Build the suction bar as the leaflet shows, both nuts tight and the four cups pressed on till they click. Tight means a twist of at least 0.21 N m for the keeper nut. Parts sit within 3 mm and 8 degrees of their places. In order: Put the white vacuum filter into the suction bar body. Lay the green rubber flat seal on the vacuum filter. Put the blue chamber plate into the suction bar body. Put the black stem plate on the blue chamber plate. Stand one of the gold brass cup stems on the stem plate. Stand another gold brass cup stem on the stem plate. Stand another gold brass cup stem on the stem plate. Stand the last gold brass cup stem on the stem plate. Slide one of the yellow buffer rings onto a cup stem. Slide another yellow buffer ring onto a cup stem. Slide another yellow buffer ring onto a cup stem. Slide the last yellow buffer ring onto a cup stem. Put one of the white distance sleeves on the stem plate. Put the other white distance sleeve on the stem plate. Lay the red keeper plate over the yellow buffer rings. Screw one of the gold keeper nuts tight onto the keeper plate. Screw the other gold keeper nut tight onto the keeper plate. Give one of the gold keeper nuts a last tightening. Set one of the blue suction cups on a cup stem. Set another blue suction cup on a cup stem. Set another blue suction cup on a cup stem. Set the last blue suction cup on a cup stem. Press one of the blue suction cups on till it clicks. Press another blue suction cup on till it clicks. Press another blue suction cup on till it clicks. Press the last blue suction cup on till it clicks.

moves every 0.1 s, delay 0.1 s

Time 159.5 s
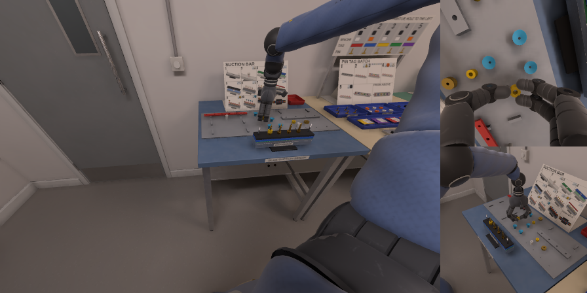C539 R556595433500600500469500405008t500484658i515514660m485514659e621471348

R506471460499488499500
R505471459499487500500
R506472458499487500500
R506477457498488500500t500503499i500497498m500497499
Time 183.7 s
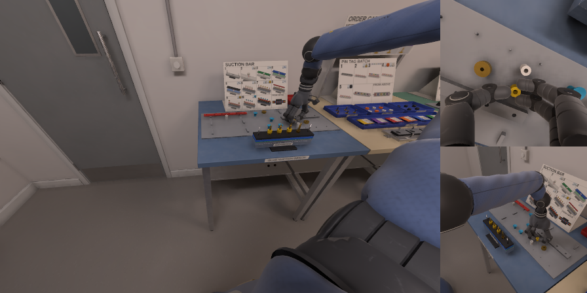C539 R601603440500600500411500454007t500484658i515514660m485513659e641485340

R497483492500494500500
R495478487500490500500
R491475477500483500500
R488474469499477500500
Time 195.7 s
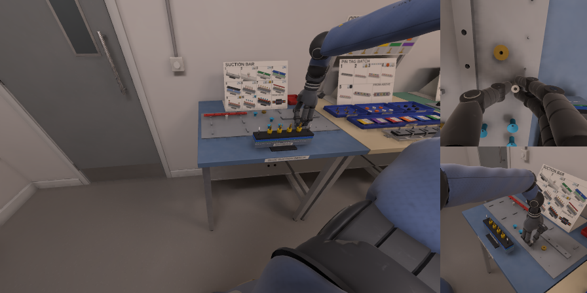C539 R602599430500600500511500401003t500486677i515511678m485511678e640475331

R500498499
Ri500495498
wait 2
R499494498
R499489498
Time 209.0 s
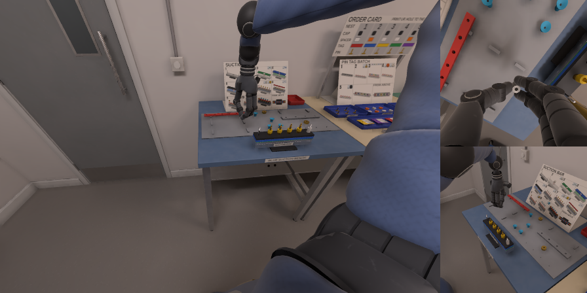C539 R527579414500600501555501417001t500488676i515510677m485512678e615468350

R518486466499518500500e520490473
R517486467499518500500e520493474
R517486467500518499500e519492473
R516488468499518499500e516490472
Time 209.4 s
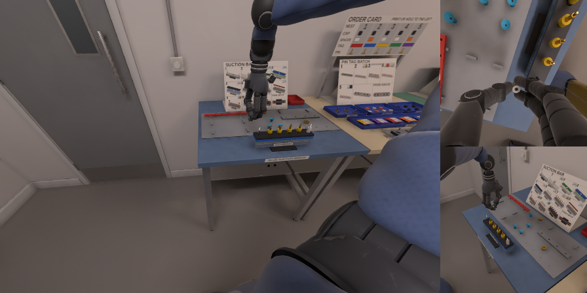C538 R534574402499600501534501406001t500488676i515510677m485512678e622465341

R515490470499516500500e517496477
R511497478499512500500
R507502486499508499500
R502503493
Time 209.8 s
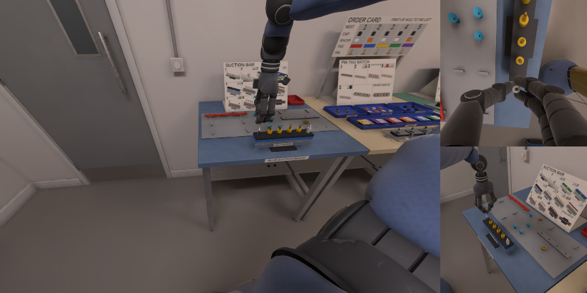C538 R539572391499600501513501401001t500488676i515510677m485512678e630464331

hold
hold
hold
hold
R500499499i500499500m500493497
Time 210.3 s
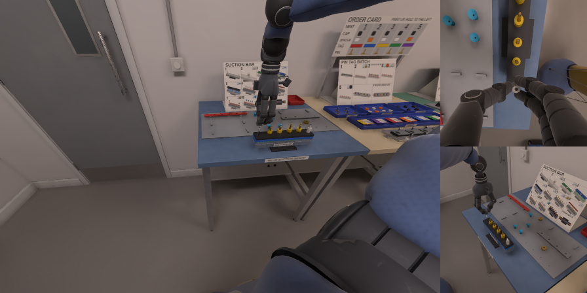C538 R540573390501600500511500401001t500488676i515510677m485512678e630464331

hold
hold
hold
Rt500503499i500499500m500495498
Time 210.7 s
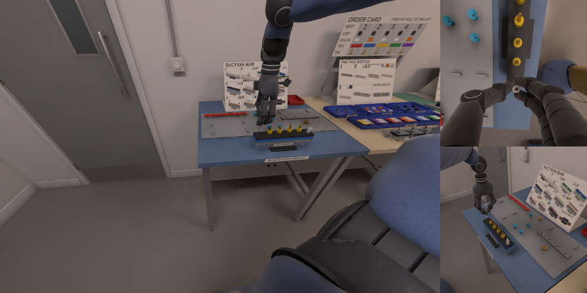C538 R540573390500600500511500401001t500488676i515510678m485512678e630464331

R499501499499500500500
R499503499
R500503499
R500503499
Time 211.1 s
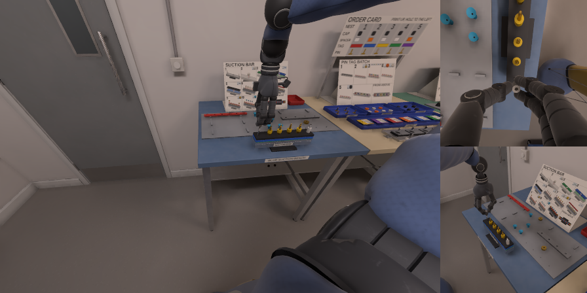C538 R540574390500600499511499401001t500487676i515510678m485512678e630464332

R500504498
R499504498
R499504499
R500498499t500505498
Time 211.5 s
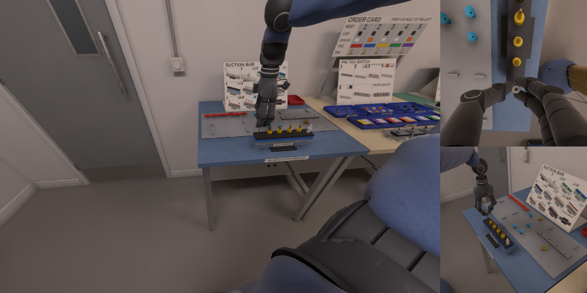C538 R540576391500600499511499401001t500487676i515510678m485511677e630465333

hold
Ri500497498m500497499
hold
hold
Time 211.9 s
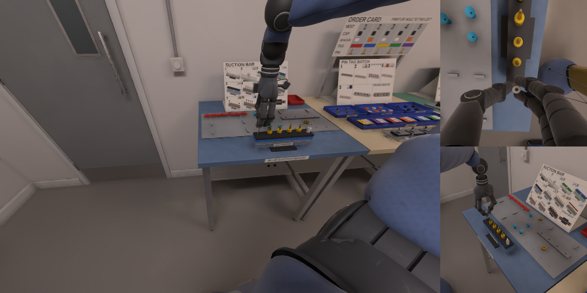C538 R540575391500600499511499401001t500488676i515510678m485511678e630465332

hold
Ri500498499m500496499
hold
R499500498
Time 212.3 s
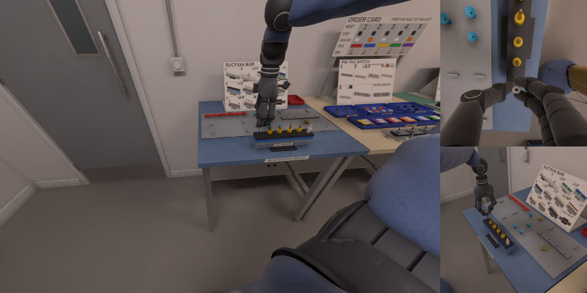C538 R540575390500600499511499401001t500488676i515510677m485512678e630465332

R499502498t500505498m500495498
R500504499
R500505499
R499498499
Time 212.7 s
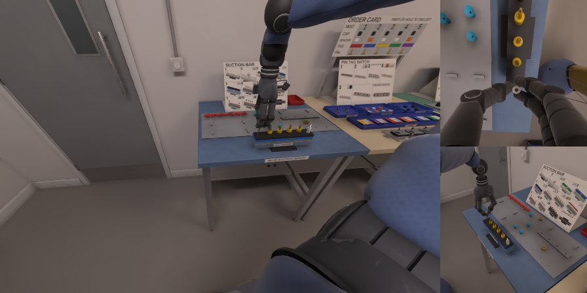C538 R540576391500600499511499401000t500488676i515510677m485511677e630465333

Ri500497499
Rm500496499
hold
R500498498
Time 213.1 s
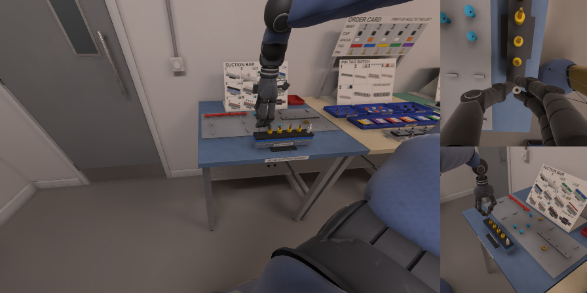C538 R540576391500600499511499401000t500488676i515510677m485511678e630465333

hold
R500498499
R500496499
R499493499
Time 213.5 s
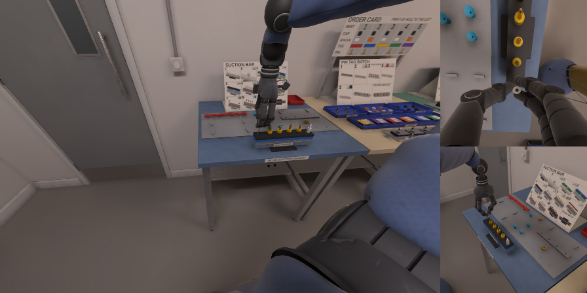C538 R540576390500600499511499401000t500488676i515510677m485511678e630465332

R499492498
R499492498
R500495499
hold
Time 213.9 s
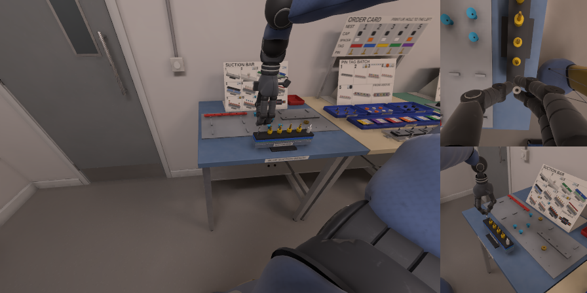C538 R540573390500600499511499401000t500488676i515510677m485511678e630464332

hold
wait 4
R499499498
R499501498
R499503499
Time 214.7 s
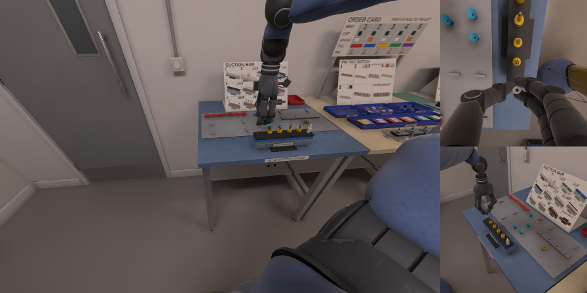C538 R540573390500600499511499401000t500488676i515510677m485511678e630464332

R499504499
R500505499
R500504498
R499504498
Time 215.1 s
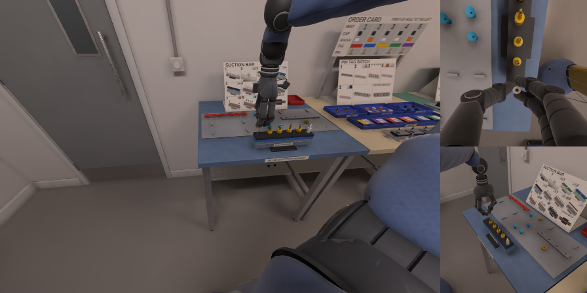C538 R540576391501600499511499401000t500488676i515510677m485511678e630465333

R499504499
R500498499
hold
hold
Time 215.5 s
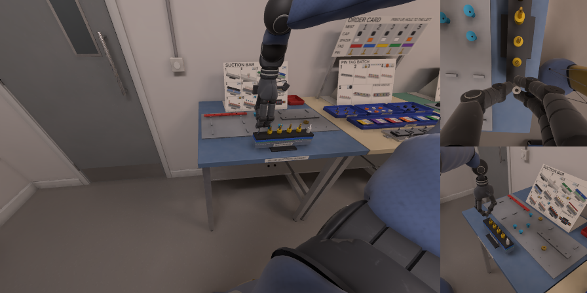C538 R540576391500600499511499401000t500488676i515510677m485511678e630465333

R499499498
hold
hold
hold
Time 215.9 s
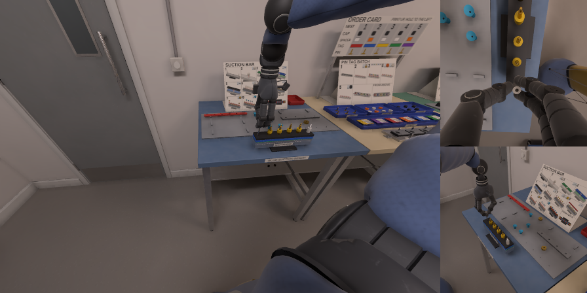C538 R540576390500600499511499401000t500488676i515510677m485511678e630465333

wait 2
R499501499
R499503499
R500505499
R500498499
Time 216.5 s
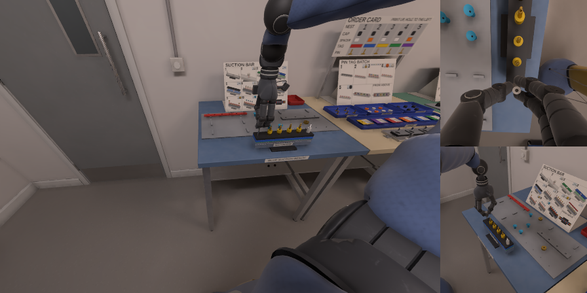C538 R540577391500600499511499401000t500488676i515509677m485511677e630465333

hold
hold
R499499498
hold
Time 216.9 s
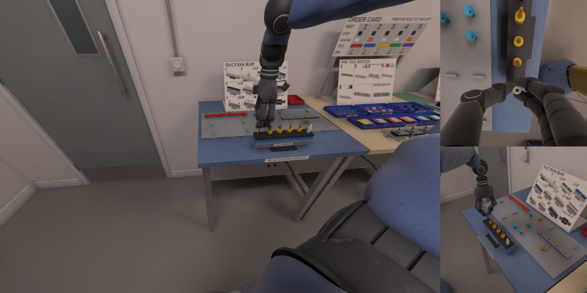C538 R540577391500600499511499401000t500488676i515509677m485511678e630465333

hold
R501499499
hold
R500499500
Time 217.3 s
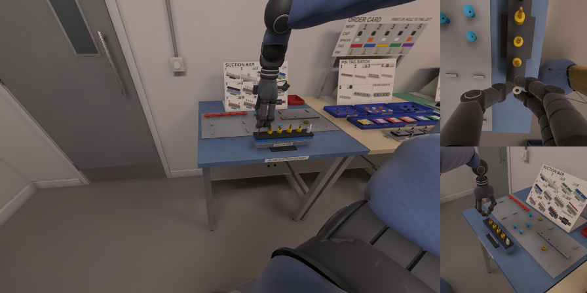C538 R540577391500600499511499401000t500488676i515509677m485511678e630465333

hold
R498500500
R497500499
R497499498
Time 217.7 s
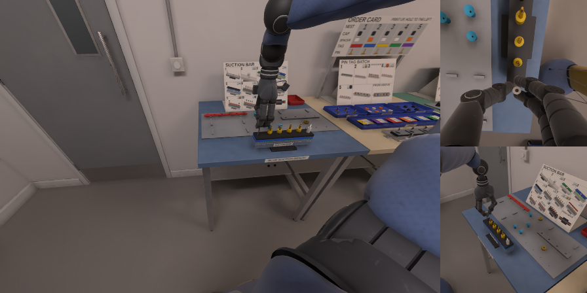C538 R540577391500600499511499401000t500488676i515509677m485511678e630465333

R498500497
R500500496
R501499496
R502498497
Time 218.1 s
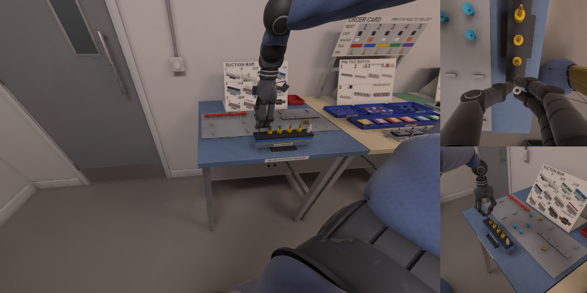C538 R539577390500600499511499401000t500488676i515509677m485511678e630465333

hold
R502499499
R502499500
R500499500
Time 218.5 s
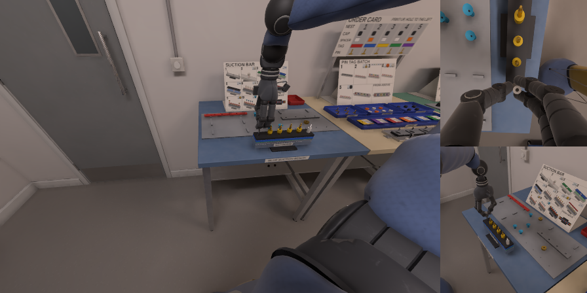C538 R540577390500600499511499401000t500488676i515509677m485511678e631466333

R499499499
hold
hold
hold
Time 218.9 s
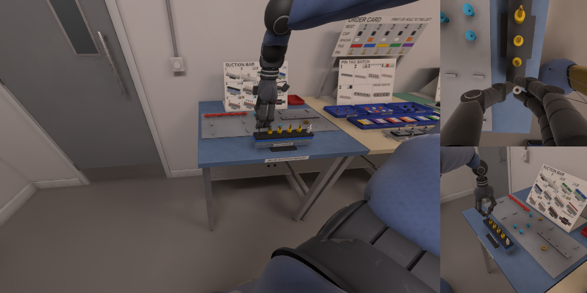C538 R540577390500600499511499401000t500488676i515509677m485511678e630466333

hold
R500501499
R500503499
R500505499
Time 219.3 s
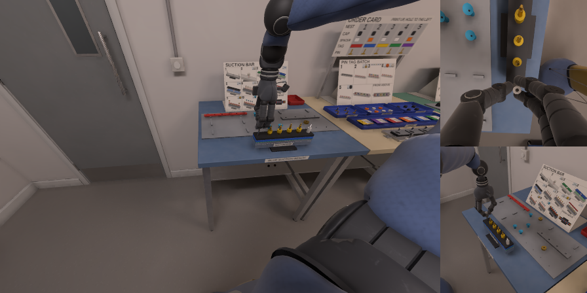C538 R540578391500600499511499401000t500488676i515509677m485511678e630466333

R500505498
R500504498
R500504499
R501504499
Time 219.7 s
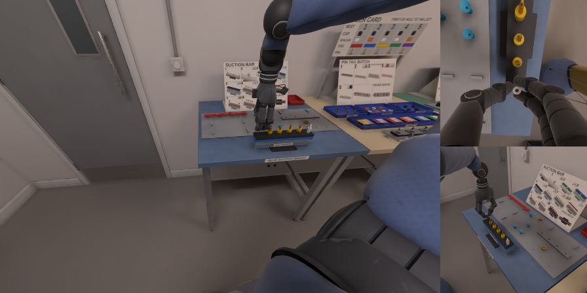C538 R540580390500600499511499401000t500488676i515509677m485511678e630467334

R501504499
R500498499
hold
hold
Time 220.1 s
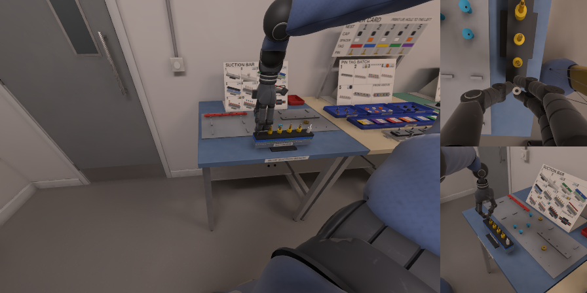C538 R540581391500600499511499401000t500488676i515509677m485511678e630467335

hold
hold
hold
R500499498
hold
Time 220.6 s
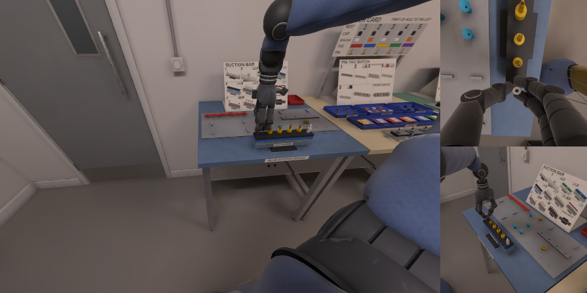C538 R540581391500600499511499401000t500488676i515509677m485511678e630467335

hold
R500501499
R500503499
R500504498
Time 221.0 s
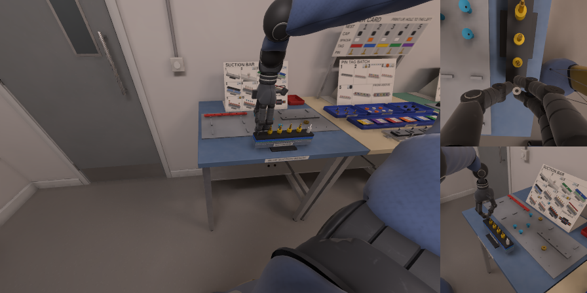C538 R540581391500600499511499401000t500488676i515509677m485511678e630467335

R500499499
hold
hold
hold
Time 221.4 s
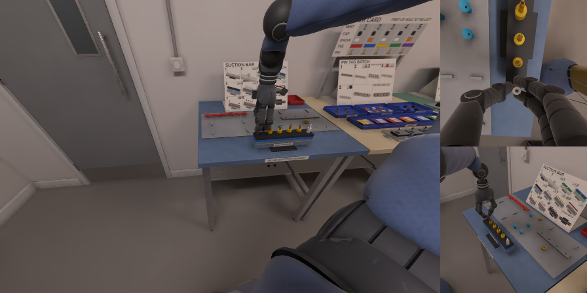C538 R540581391500600499511499401000t500488676i515509677m485511678e630467335

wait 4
R501499499
hold
R500500500
R499500500
R499500499
R499500498
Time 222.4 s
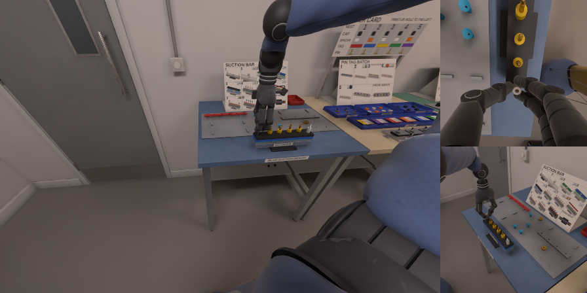C538 R540581391500600499511499401000t500488676i515509677m485511678e630467335

hold
R499500497
hold
R500500498
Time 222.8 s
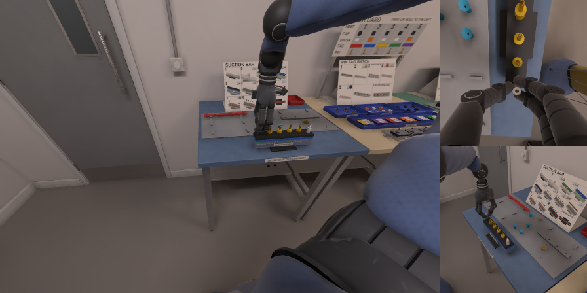C538 R539581390500600499511499401000t500488676i515509677m485511678e630467335

R501499498
R501499499
hold
hold
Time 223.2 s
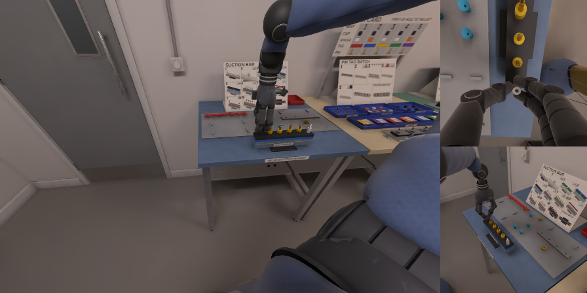C538 R540582390500600499511499401000t500488676i515509677m485511678e630467335

hold
hold
R499499499
hold
R499500499
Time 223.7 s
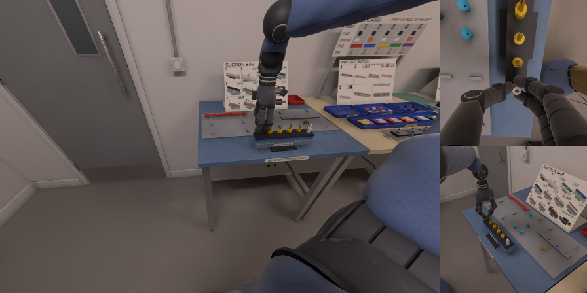C538 R539582390500600499511499401000t500488676i515509677m485511678e630467335

R499501499
R499502499
R499503498
R499504498
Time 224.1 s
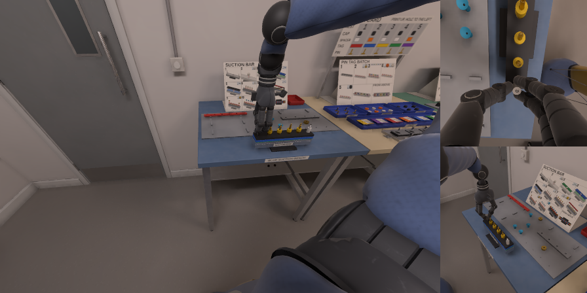C538 R539583391501600499511499401000t500488676i515509677m485511678e630467336

R499503499
R500503499
R500503499
R499502498
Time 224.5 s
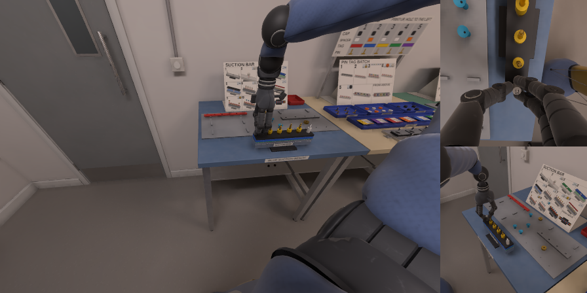C538 R539585390501600499511499401000t500488676i515509677m485511678e630468337

R499500498
hold
hold
Rt500503499i500499500m500498499
Rt500501500i500500501m500499500
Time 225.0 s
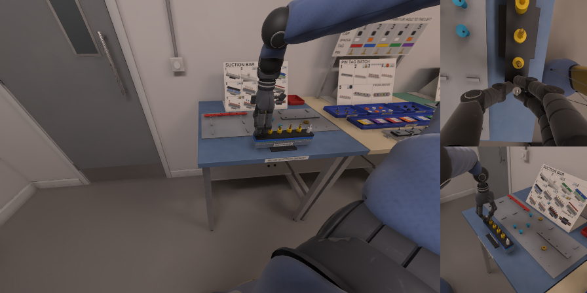C538 R539586390500600499511499401000t500488676i515509677m485511678e630469337

Rt500498500i500502500m500502500
Rt500497500i500503500m500503500
R500497499t500496500i500504500m500504500
Rt500495500i500507500m500507500
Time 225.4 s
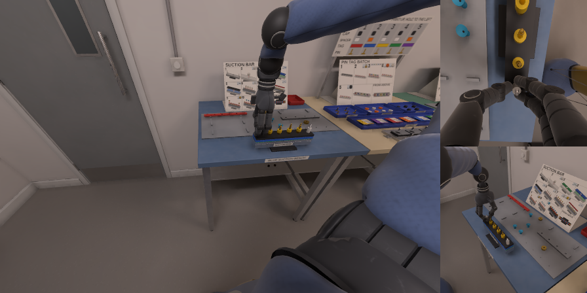C538 R539586390500600499511499401003t500486676i515510677m485512678e630469337

R499497499t500495500i500508501m500507500
Ri500507501
Ri500503501m500501500
hold
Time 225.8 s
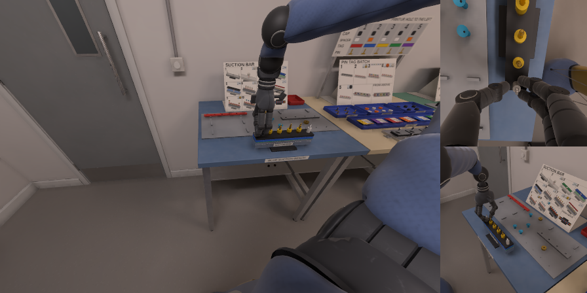C538 R539585390500600499511499401016t500480676i515518678m485520678e630468337

hold
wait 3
R500492498
R500484499t500495500i500504500m500504500
R499475500t500492500i500507500m500507500
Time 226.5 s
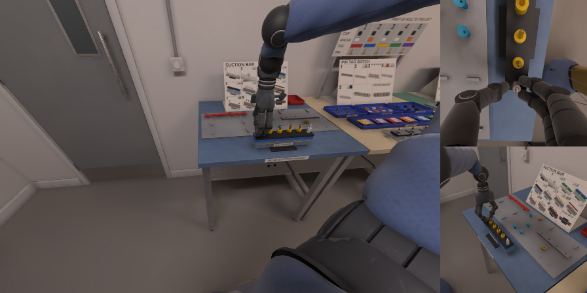C539 R539584390500600499511499401017t500480676i515519678m485519678e630468336

R497472501i500507500
R494477509
R490487519
R485497531m500501500
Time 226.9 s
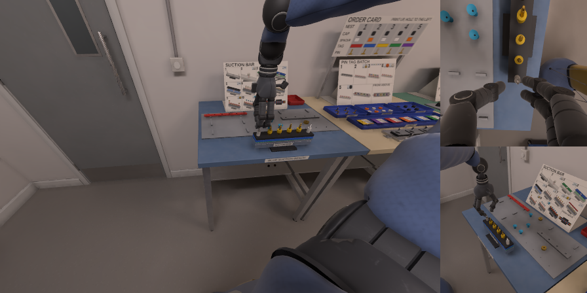C538 R538574393500600499511499401031t500472676i515526678m485526678e628463333

R482504538
R480508542501500500500
R479510543
R479510543
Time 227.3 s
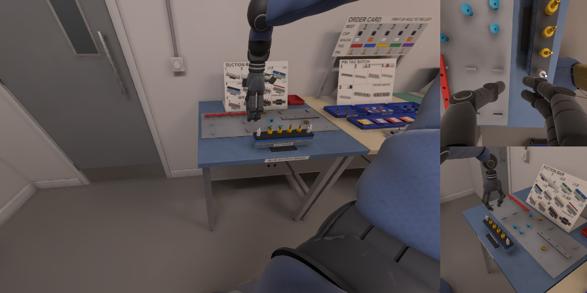C539 R531576408501600498511498401032t500472676i515527678m485526678e614460342

R479511544e469508530
R478511544e475518534
R478511545e476523536
R479511544e477526536
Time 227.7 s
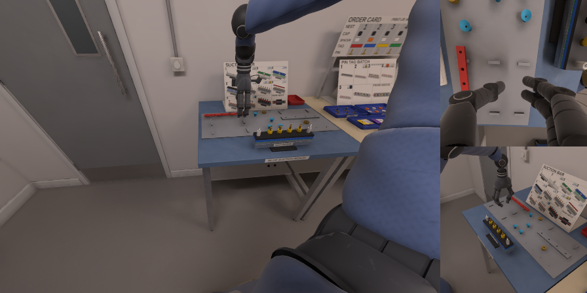C538 R521581428501600498511498401032t500472676i515527678m485527678e599463355

R479511544502500500500e475527534
R479511543e470521529
R480510541
R483508534502501501500e472516521
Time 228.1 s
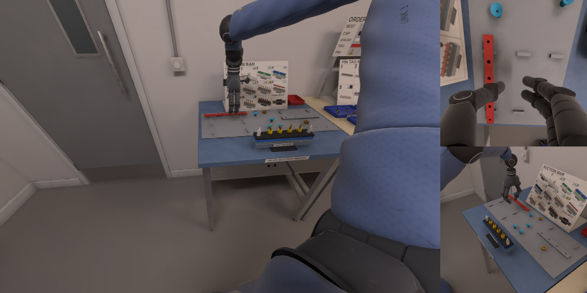C539 R512587447501600498511498401032t500472676i515527678m485527678e586472369

R486509526e484524521
R492509517e492522517
R496508509e494514511
R498503503
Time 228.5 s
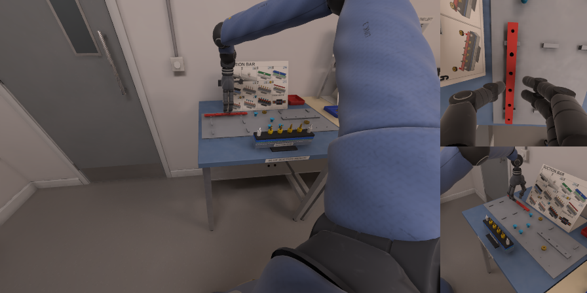C539 R506591459500600499510499401032t500472676i515527678m485527678e577478376

hold
hold
hold
hold
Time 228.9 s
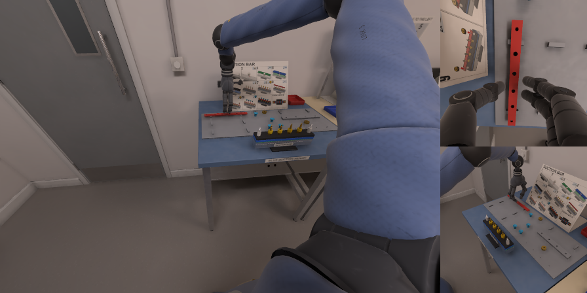C539 R506592460500600500510500401032t500472676i515527678m485527678e577479377

R499499498
hold
hold
R500498499
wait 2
R499501498
R499504497
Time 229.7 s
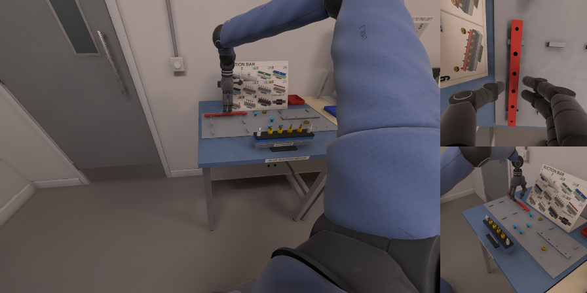C539 R506593460500600500510500401032t500472676i515527678m485527678e577479377

R499508497
R500511498
R500512499
R500510499
